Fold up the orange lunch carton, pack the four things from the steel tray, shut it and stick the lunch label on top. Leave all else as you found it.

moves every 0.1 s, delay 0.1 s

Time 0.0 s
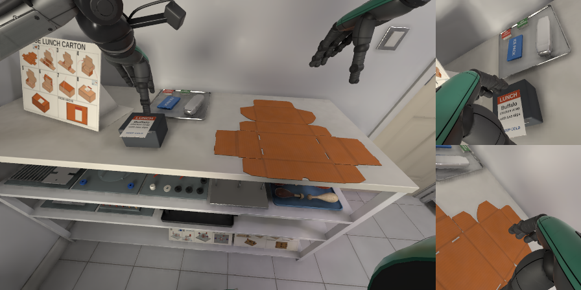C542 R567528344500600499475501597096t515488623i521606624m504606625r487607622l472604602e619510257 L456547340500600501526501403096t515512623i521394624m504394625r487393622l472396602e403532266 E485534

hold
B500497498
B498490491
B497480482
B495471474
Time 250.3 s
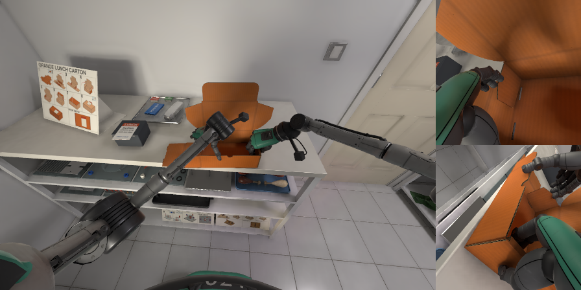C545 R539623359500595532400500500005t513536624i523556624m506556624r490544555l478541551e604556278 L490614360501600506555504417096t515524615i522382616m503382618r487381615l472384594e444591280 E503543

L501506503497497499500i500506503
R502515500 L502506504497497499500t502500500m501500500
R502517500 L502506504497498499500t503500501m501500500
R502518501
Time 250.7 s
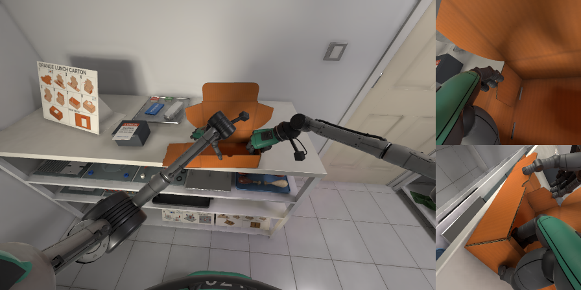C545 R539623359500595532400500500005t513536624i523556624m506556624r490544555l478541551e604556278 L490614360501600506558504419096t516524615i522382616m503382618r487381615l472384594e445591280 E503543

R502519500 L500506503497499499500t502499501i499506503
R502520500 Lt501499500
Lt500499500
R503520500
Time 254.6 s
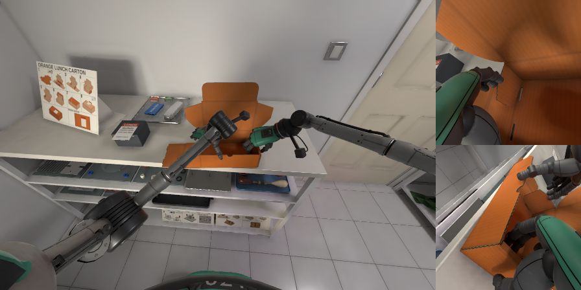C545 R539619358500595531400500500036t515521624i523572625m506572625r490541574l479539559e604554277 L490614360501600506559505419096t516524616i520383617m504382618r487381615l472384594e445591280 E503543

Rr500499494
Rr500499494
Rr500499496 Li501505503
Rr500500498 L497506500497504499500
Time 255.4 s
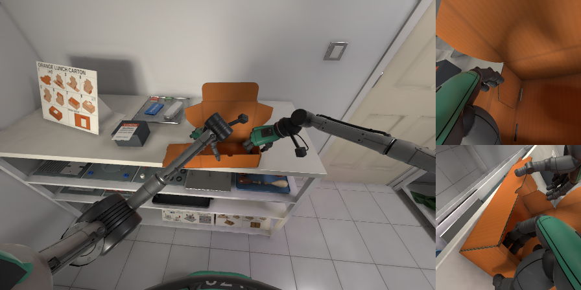C545 R539619358500595531400500500036t515521624i523572625m506572625r490541566l478539560e604554277 L488614359500600508547507412096t516524616i521385618m505382618r487381615l472384594e438592277 E503543

R497468506497501500500t500499500i500502500m500502500 L491501496500515500500i502502501
R486463511494503500500t500493500i500508500m500507500 L489490492501512500500i501501501
R471474515490506501500t500488500i500512500m500512500 L487473485502509500500
R460492516488507501500e462494529 L481468476504509501500i499497499e469498490
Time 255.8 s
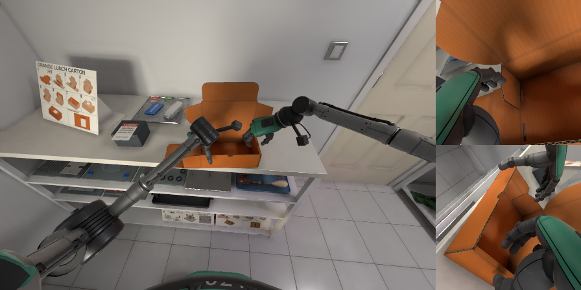C545 R534608361501597525400500504044t515517624i524577625m506577625r490541566l478539560e598549283 L484611356501600510530509405096t515524616i522386619m504382618r487381615l472384594e429593274 E503543

R458507516487507501500e455499528 L474478468507512502500i499496498e455499478
R468522512488506501500 L469489462509514503500e446498465
R483537505490505501500 L468495461510514503500e442493457
R495542501493503501500 L470505463511514502500
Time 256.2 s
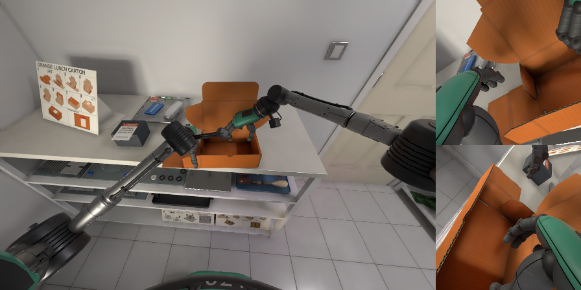C545 R520613366501600506401500513060t515509624i524584625m506584625r490541566l478539560e582552291 L474602342500598521512521403096t515524616i522382617m504382618r487381615l472384594e408592260 E503543

R500539500496502501500 L471519466511513501500
R500532500 L473530470510512500500
R500526500 L476536475510510500500
R500517500500500500500 L481534481508508499500
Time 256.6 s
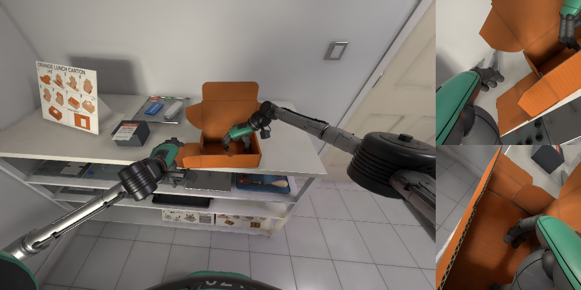C545 R519629366500600500401500516060t515509624i524584625m506584625r490541566l478539560e574559292 L462611329503593537493537407096t515524616i521382617m504382618r487381615l472384594e386579238 E503543

R501509500t500501501 L485528486506507499500
Rt499502501 L491517492
L497508498501501500500
Rt499503501i501501501m500501501 Le498497502
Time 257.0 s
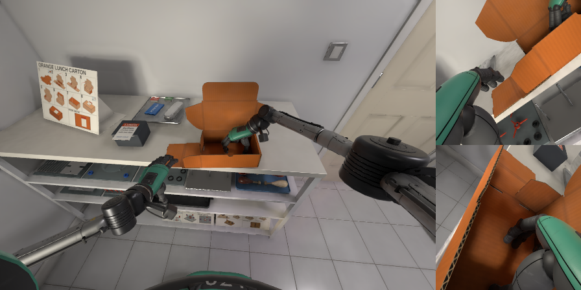C545 R519629367500600500401500516061t516508624i523584625m506584625r490541566l478539560e573559293 L457621325507590543486544411096t515524616i521382617m504382618r487381615l472384594e382573232 E503543

hold
hold
Rt499502500i500499500m500499500 L500501501
Rt499506500i500497500m500497500r500500498l501501499 Li500501500
Rt500510499i500495499m500495499r500500497l501500497 Lt500497502i500504502m500502501r500501500
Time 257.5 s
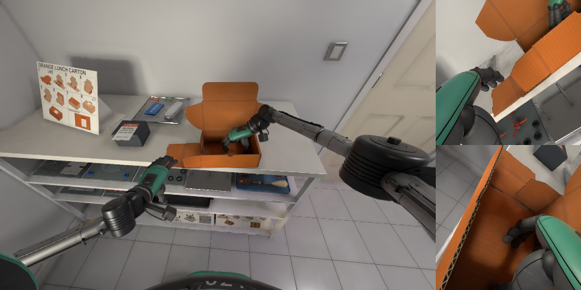C545 R519629367500600500401500516061t516508625i524584626m506584625r490541566l478539560e573559293 L457621325507590544486544411096t515524616i521382617m504382618r487381615l472384594e382573233 E503543

Rt500513499i500494500m500494499l501501497 Lt502494505i500508505m500506504r500504502l500502502
Rr500500497 Lt501490506i500510506m500510506r500508505l500506505
Rt500514499r500500497l501500497 Lt502490505i500511506m500510506l500508506
Rl500500498 Lt499493503i500505503r500508505l500509506
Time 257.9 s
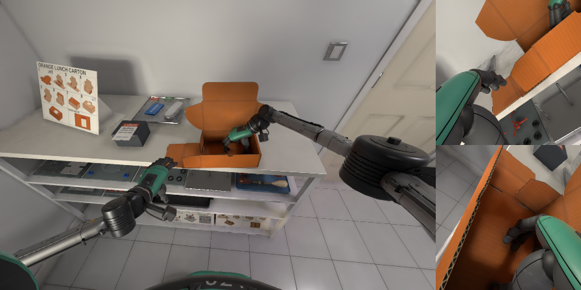C545 R519629367500600500401500516054t516511624i524583625m506578624r490540562l479540556e573559293 L457621325507590544486544411096t517515622i521393623m504391624r487388619l472390598e382573233 E503543

Rr500500497l500500498
Rr500500497l500500498 Ll500504503
Li500501500l500501501
Rt500506500i499497500m500502501r500501497l500501498 L507502504t500496501i500505501m500505500r500505500l500503502
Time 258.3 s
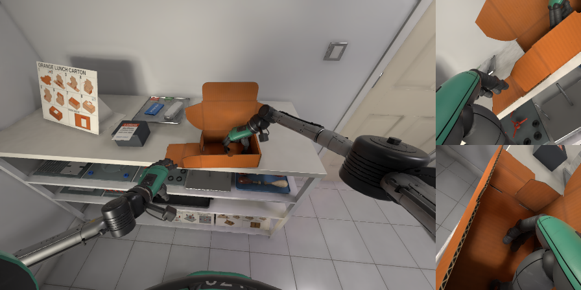C545 R519629367500600500401500516052t516514624i524582626m506578624r490540559l479539554e573559293 L457621325507590544486544411096t515512623i521396625m504394625r487393622l472396602e382573233 E503543

Rt500503500i500498500m500503501 L519505507499499500500i500504500
Rt500501500i500499500m500504501r500502499 L527507509498498500500t499495501i500500499m500505500r500504500l500503502
Rt500499500i500501500r500501501l500500501 L529508509498498500500t499496501i500494498m500499500r500503500
Rm500503500r500500503l500500503 L519506514t500492502i500496499m500501500
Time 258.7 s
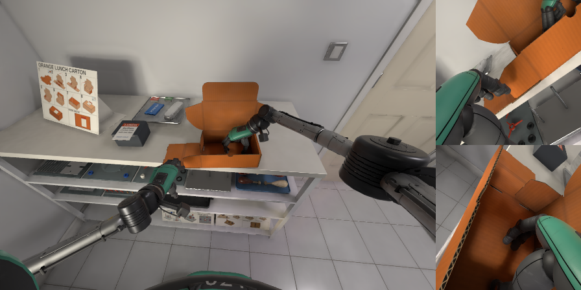C545 R519629367500600500401500516053t516514624i524582625m506581625r490542558l478540552e573559293 L466624327506591542488542410090t515506625i521404627m504399625r488399622l472400605e391585235 E503543

Rt500498500r500499504 L502504522499499501500t500499500i500496498m500502500
Rl501499503 L495502527498500501500t500497500i500495499m500502500
Rr500499503 L499500529496500500500t500494500i500498499m500502500
Rt500497501l501499502 L507498527495500500500t500488501i500501500m500503500
